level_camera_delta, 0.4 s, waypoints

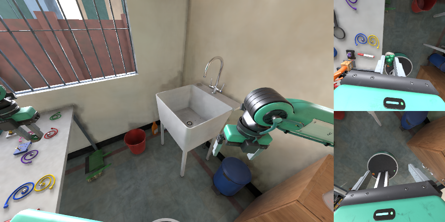R 233 364 215, 0 100 0, 99 0 -12, 110. L -548 363 297, 0 100 1, 91 0 42, 26. Base. Camera 667, 0 62 78, 100 0 0

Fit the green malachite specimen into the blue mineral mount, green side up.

R497501506499500500500 L497504506499500500474 B581558501
